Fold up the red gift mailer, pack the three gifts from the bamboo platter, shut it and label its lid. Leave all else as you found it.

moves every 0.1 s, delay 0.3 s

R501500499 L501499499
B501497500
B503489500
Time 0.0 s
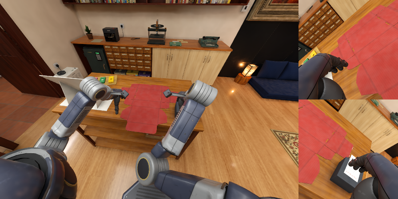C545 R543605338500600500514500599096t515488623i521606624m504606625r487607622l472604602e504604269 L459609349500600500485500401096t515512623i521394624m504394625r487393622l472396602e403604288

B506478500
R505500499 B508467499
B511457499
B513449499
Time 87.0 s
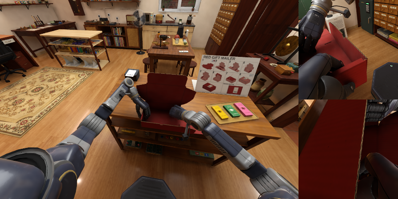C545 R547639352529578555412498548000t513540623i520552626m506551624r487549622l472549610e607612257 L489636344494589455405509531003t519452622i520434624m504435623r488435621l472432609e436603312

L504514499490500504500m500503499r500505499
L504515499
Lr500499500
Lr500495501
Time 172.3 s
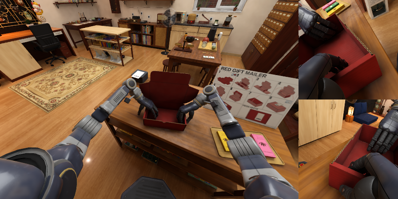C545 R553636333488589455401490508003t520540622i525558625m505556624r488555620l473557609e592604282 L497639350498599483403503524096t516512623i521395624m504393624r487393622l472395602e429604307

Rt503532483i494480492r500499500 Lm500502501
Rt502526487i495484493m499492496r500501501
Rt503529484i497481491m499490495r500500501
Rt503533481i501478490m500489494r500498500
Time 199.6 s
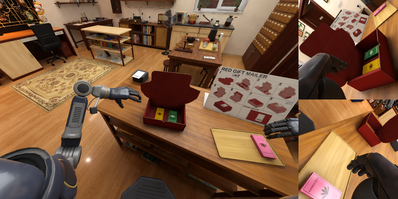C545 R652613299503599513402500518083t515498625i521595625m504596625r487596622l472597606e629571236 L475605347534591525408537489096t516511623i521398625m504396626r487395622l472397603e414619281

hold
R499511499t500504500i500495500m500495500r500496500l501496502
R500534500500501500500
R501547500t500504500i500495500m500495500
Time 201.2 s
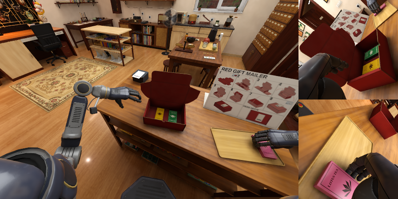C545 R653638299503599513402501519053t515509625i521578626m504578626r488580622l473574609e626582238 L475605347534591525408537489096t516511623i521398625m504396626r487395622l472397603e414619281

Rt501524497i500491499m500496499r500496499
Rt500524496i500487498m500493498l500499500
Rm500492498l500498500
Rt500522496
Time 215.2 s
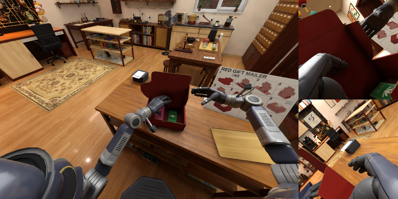C545 R571598354403519486486501599096t515489623i521604625m504604626r488605622l473600605e615598259 L526622353554571546447570452096t515507625i521397625m504396626r488395622l472397603e442635261

R506494488524496481500e506495491 L488467477501512499500i500510500m500511500r500511500l501508504
R505495487524496481500e506496490 L480469473500519499500t501495499i500511500m500511500r500512500l501508503
R504496487524496480500e503500489 L474474477501524501500t500491500i500510500m500512500r500511500l500510502
R502497488524496481500e502503487 L463482492502522504500t500490500i500510500m500512500r500512500l500514501
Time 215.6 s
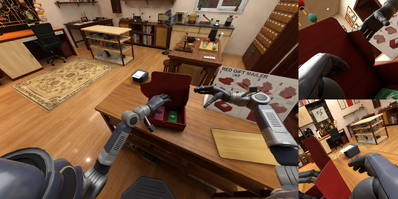C545 R574598351411545491478476595096t515489623i521604625m504604626r488605622l473600605e616597256 L524614348556571543444571456074t515497625i521409626m504407626r488407622l472405607e442635261

R501497487524496481500 L453489508502518508500t500490500i500512500m500512500r500512500l500511500
R500498484524496481500 L447493517502513510500t500491500i500507500m500506500r500507500l500509499
R499498482524496481500 L445494520501510510500t500491500i500506500m500506500r500505500l500503500e467476530
R498498480522496482500 L454496518499506507500t500498499i500504499m500503499r500503500l500504500e474478523
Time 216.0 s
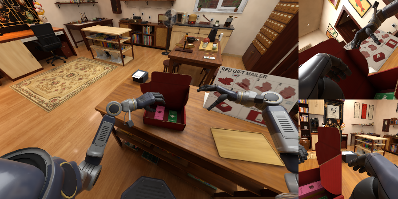C545 R577597346431572510460451577096t515489623i521604625m504604626r488605622l473600605e618598249 L509604343563574524429567478047t515487625i521425626m504424626r488425622l473422610e431630272

R497498480519496484500 L466498517495502502500t501484496i500512497m500508498e483484516
R496499480515497488500 L475500517488499496500t500498500i500501500m500501500
R496500480512498491500 L479501518482498492500t501486497i500505499m500503499
R495500480508498494500e495507483 L483501516478497490500t500503501i500495501m500498500
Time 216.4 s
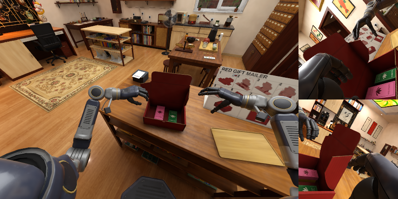C545 R578597339451581532441442556096t515489623i521604625m504604626r488605622l473600605e617603240 L490603351558580517422560484030t515477624i521434625m504431625r488430622l473427609e420622282

R490502481504499497500 L486501515476495489500t500503501m500498501
R473510482 L488502514475495489500i500495501m500498501
R455518483 L490502513476495488500
R443519489e482518494 L491502513476495488500
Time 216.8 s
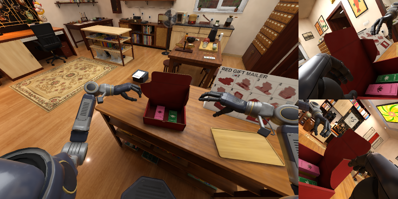C545 R575597331459581542434442547096t515489623i521604625m504604626r488605622l473600605e614607232 L482603358569573495432562461026t515473624i521433625m504431625r488430622l473428609e419619286

R438516498e485515502 L492503513475495488500
R439511512502506507500e478520510 L493503515476495488500
R445506525504513513500 L495504516476495489500
R460508532504519512500 L497503518476495489500
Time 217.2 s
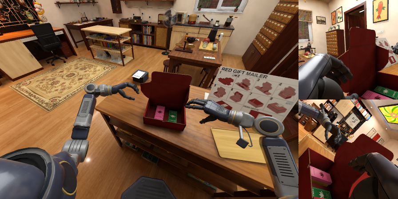C545 R552605327459581542434442547096t515489623i521604625m504604626r488605622l473600605e606616229 L479604363581553476446553434030t515475624i521431625m504431625r488430622l473428609e420618288

R474514534503523508500 L498503521478495489500
R486528534502524504500 L501503524484497492500
R493539532501522501500 L505503527490498495500
R497538522500514500500 L517503534
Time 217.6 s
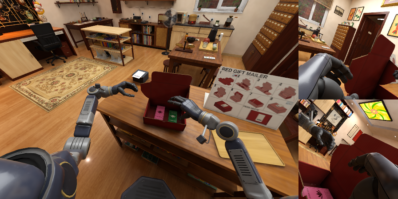C545 R534609340460572557458430558096t515489623i521604625m504604626r488605622l473600605e591627233 L478604371590528468459534415030t515475624i521431625m504431625r488430622l473428609e422617291

R500531512500506499500 L530505537499499500500e518473535
R503524506500503499500 L538504520e517486521
R503517502 L537504499
R501513500 L521503485500499501500
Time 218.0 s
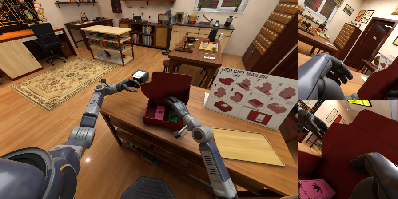C545 R533624351472571565471430565096t515489623i521604625m504604626r488605622l473600605e574634231 L485606386592520467462527412030t515475624i521431625m504431625r488430622l473428609e428608303

L503504480498499501500
R499511503t498493498 L496503475496500501500
Rt498491497 L498501472495500501500
Rt498490497 L507497477495501501500t500503500
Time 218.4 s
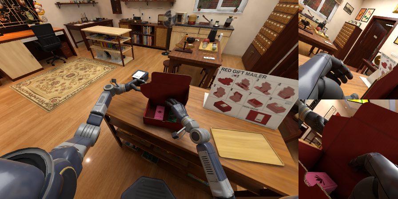C545 R533626352473571565472430566093t516496625i521604625m504604626r488605622l473600605e572634232 L494608383592521467463526411029t515475624i521431625m504431625r488430622l473428609e429613301

Rt498489496 L517492485494503502500t501506501
Rt498488496 L524486493492505503500
Rt498487496 L526482497491507503500t503506502e499485518
Rt498486496 L527482497492508503500t504505501e500483520
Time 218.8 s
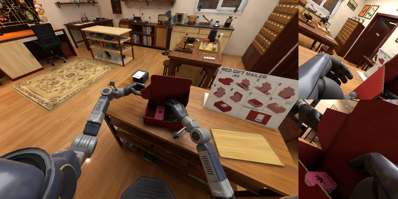C545 R534626351474572564472430566094t516496625i521604625m504604626r488604622l473600605e572634231 L495607374592520466462519410026t513472623i521431625m504431625r488430622l473428609e428618294

Rt498485495 L527486494492508503500
Rt498484494 L527490492495509502500t504500500
L524493493498509501500t503498500
Rt498482493 L515496495t501497500r500502500l500503500
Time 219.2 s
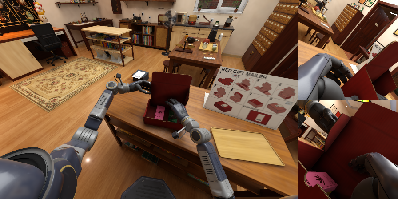C545 R534626352473572564473431566094t516495625i521604625m504604626r488605622l473600605e572634231 L507600371586519452450505413035t515480625i521430625m504431625r488430622l473428609e428612301

L506498498t500491498i500504499m500502499r500506500l500506500
Rt497481492 Lt499488498i500505499m500503499
Rt497480492 Lt500489498i500505499m500503499
Rt497479491 Lt500491498i500505499m500504499r500503499
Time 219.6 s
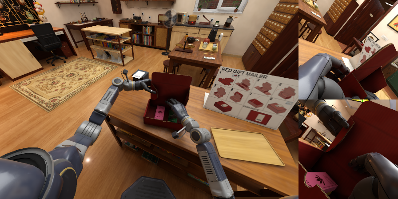C545 R534626352473572564473430566095t516495625i521604625m504604626r488605622l473600604e572634231 L513598369581519445444503417034t516479625i521430625m504431625r488432622l472431609e431609304

Rt497478491 Lt500492498i500506499m500504499r500504499l500502500
Lt500495499i500503499m500502500r500502499
Rt497477490 Lt500498500i500502500
Rt497477490 Lt500500501i500501500l500501500
